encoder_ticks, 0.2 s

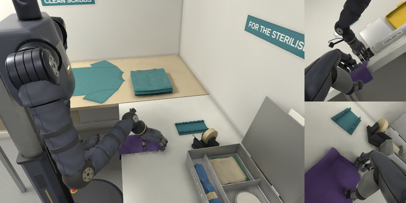R joints 7 24 -48 104 -11 -70 62, 437 -112 865, 0 0 -100, 99 -12 0, 70, tips 15 4 123, 21 89 124, 5 89 124, -13 81 122, -27 83 109. L joints -8 8 -88 69 -107 -81 121, 223 -73 860, 80 -20 -56, -55 13 -83, 34, tips 15 -22 124, 21 -71 126, 4 -72 125, -12 -72 122, -28 -74 109. Torso joints 880. Base. Camera 236 -794 1611, 23 80 -56, 96 -28 -1
2132,2321,1500,3226,1928,1247,2753,70,15,4,123,21,89,124,5,89,124,-13,81,122,-27,83,109,1959,2143,1049,2830,831,1124,3422,34,15,-22,124,21,-71,126,4,-72,125,-12,-72,122,-28,-74,109,880,0,0,2048

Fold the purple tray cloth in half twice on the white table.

2137,2319,1501,3221,1931,1249,2751,61,15,13,124,21,82,125,4,85,125,-13,79,122,-28,81,109,1959,2143,1049,2830,831,1124,3421,33,15,-22,124,21,-71,126,4,-72,126,-12,-72,122,-27,-73,109,880,0,0,2048
